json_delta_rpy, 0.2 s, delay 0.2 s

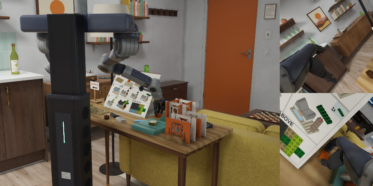R 491 -281 22, 2 7 -100, 97 -25 0, 26, tips 15 26 124, 24 68 125, 6 67 125, -10 40 63, -21 39 57. L 528 469 211, 50 29 -82, -71 -41 -57, 96, tips 15 12 123, 21 -106 124, 4 -106 125, -13 -107 122, -28 -104 102. Base. Camera -1266 -660 523, 94 27 -20, 27 -96 0

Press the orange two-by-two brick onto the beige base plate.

{"right": {"position": {"x": 0.0, "y": 0.0, "z": 15.8}, "grip": 0.12, "ring": {"ring_x": 0.0, "ring_y": 0.0, "ring_z": -1.3}, "little": {"little_x": -0.2, "little_y": 0.0, "little_z": -1.2}}}
